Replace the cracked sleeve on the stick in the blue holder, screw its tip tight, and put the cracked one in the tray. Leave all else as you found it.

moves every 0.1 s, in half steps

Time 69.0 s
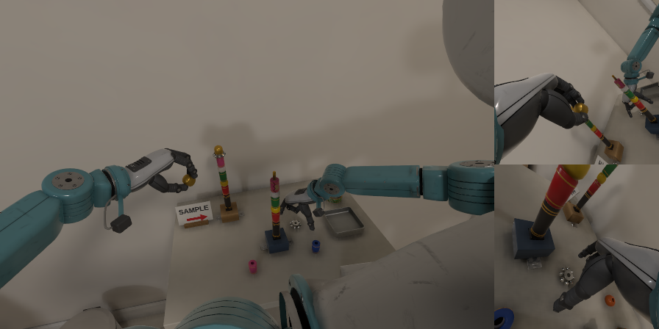C533 R529652400500600500424500565071t516488623i515606623m506543574e604582346 L460581368539579547449562440018t515470624i524438625m507437625e418555262

hold
hold
R500482496497506506500t500508502i500492502
R501464490493514513500t500514502i500486502
R501448486490520519500t500517501i500483501
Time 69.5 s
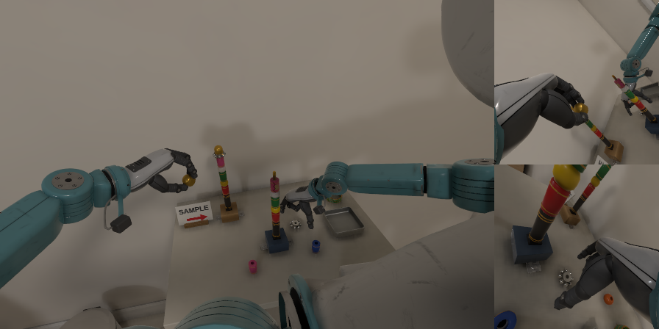C533 R528650399497600499426499567066t516492624i515601625m506543574e607581346 L460581368540579547449562440018t515470624i524438625m507437625e418555262

R502440482490524521500i500487500e549486509
R500434482488524523500t499511500i500488500
R500434480488524525500t499512500i500487500
R502436480488526525500t500514500i500488500
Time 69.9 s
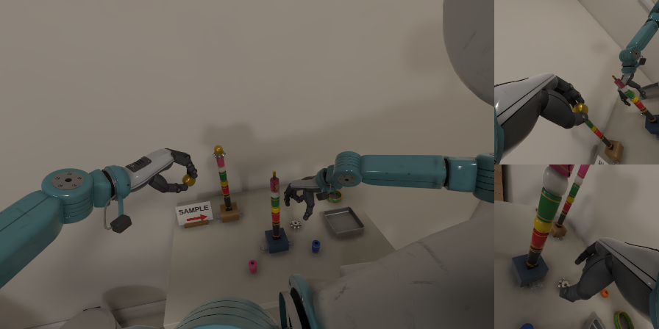C533 R528635395478597492441493581036t515511625i515580625m506543574e618579347 L460581368540579547449562440018t515470624i524438625m507437625e418555262

R502436480486526523500i500495500
R500436480486526523500t500502500i500496500
R500436480488526523500t500501500
R502436480488526523500t500499500e527500494
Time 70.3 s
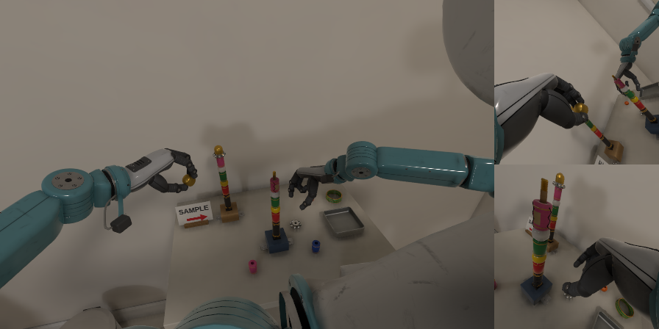C533 R527621391460591490460492591025t515519624i515573625m506543574e625580346 L460581368540579547449562440018t515470624i524438625m507437625e418555262

R502436480488524523500t500506499i500493499m500500499e524500496
R500436480488524523500t500501500i500499500m500500501e518504496
R500438480488526523500t500507499i500494499m500500499e513508493
R496440480488526525500t500499500i500503500m500500501e505508494
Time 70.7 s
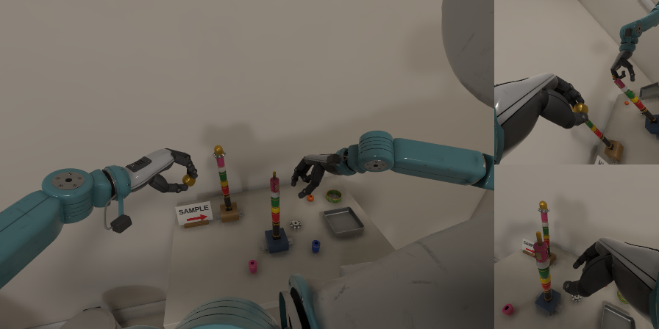C533 R527607387443582492479495598019t515522624i515570625m506543574e629581345 L460581368540579547449562440018t515470624i524438625m507437625e418555262

R488448481488524523500t500499500
R467462483491516515500
R447474487495510508500
R447488491
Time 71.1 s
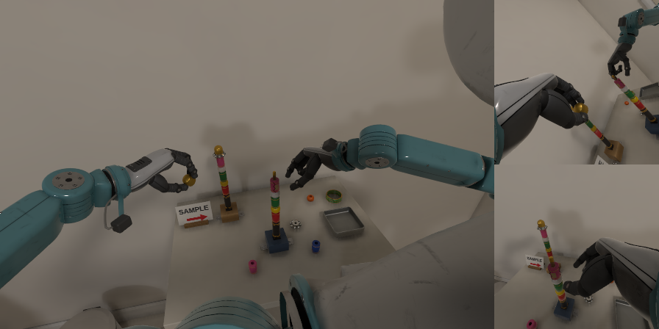C533 R520598383433574495492500600021t515521624i515572625m506543574e624583345 L460581368539579547449562440018t515470624i524438625m507437625e418555262

R456498494500500502500
R466504497
R472506497
R482504498
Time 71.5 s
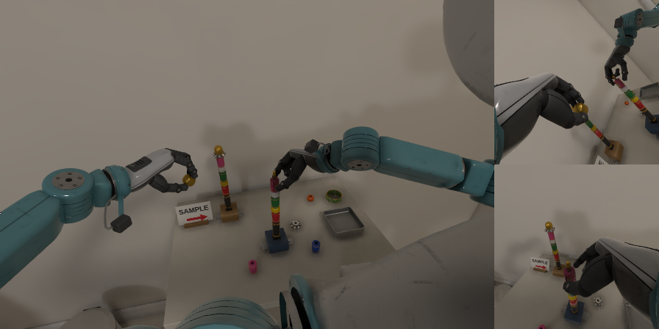C533 R512598382432573494492500600021t515521624i515572625m506543574e616583346 L460581368539579547449562440018t515470624i524438625m507437625e418555262

hold
hold
hold
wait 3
Rt500504500i500497500
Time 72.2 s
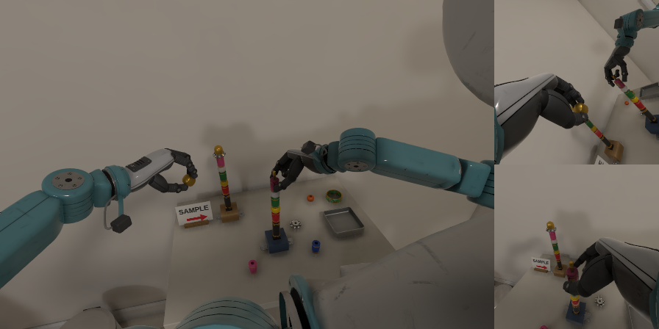C533 R511598382432573495492500600021t515521624i515572625m506543574e615583346 L460581368539579547449562440018t515470624i524438625m507437625e418555262

hold
Rt500504500i500497500
Rt500503500i500497500
Rt500503500i500497500
Rt500503500i500497500
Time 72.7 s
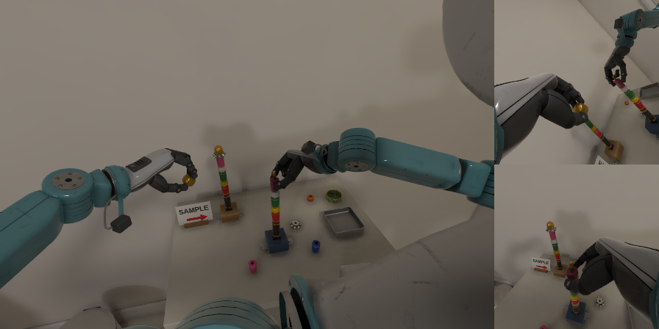C533 R512598382432573495492500600014t515527624i516568625m506543574e616583346 L460581368539579547449562440018t515470624i524438625m507437625e418555262

Rt500503500i500497500
Rt500503500i500497500
Rt500503500i500497500
Rt500503500i500497500
Rt500501500i500499500
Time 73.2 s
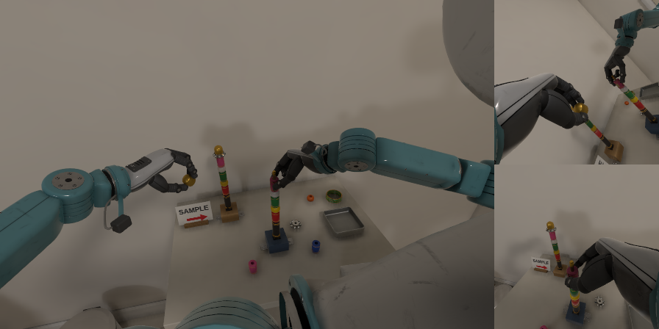C533 R512598382432573495492500600010t516530624i516565625m506543574e616583346 L460581368539579547449562440018t515470624i524438625m507437625e418555262

Rt500504499i500496499m500500498
Rt500506498i500494498m500500497
Rt500507498i501493498m500500497
Rm500500497 Lt503487497m499507497
